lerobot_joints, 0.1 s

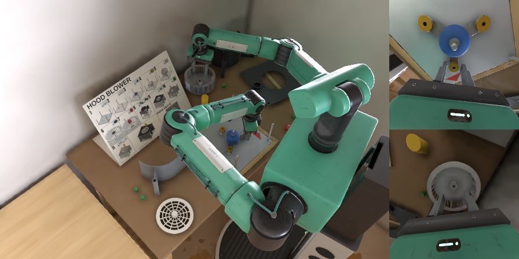R joints 64 44 -58 77 -111 98 100, 686 -373 87, 0 0 -100, 96 27 0, 48. L joints 90 -16 -110 96 88 -70 149, 343 -208 37, 0 0 -100, 61 -79 -1, 34. Torso joints 617. Base. Camera 52 632 1277, 32 -48 -81, -83 -55 0
{"right_j1.pos": 63.7, "right_j2.pos": 44.1, "right_j3.pos": -57.9, "right_j4.pos": 77.0, "right_j5.pos": -111.3, "right_j6.pos": 97.6, "right_j7.pos": 100.2, "right_grip.pos": 44, "left_j1.pos": 90.2, "left_j2.pos": -15.6, "left_j3.pos": -109.7, "left_j4.pos": 95.9, "left_j5.pos": 88.2, "left_j6.pos": -70.4, "left_j7.pos": 149.5, "left_grip.pos": 30, "t1.pos": 617.3, "forward.pos": 0.0, "left.pos": 0.0, "turn_left.pos": 0.0}

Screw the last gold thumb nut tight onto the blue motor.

{"right_j1.pos": 63.7, "right_j2.pos": 44.1, "right_j3.pos": -57.9, "right_j4.pos": 77.0, "right_j5.pos": -111.3, "right_j6.pos": 97.6, "right_j7.pos": 100.2, "right_grip.pos": 44, "left_j1.pos": 90.4, "left_j2.pos": -15.6, "left_j3.pos": -109.9, "left_j4.pos": 96.1, "left_j5.pos": 87.9, "left_j6.pos": -69.9, "left_j7.pos": 165.4, "left_grip.pos": 0, "t1.pos": 618.1, "forward.pos": -0.1, "left.pos": -0.1, "turn_left.pos": 0.0}
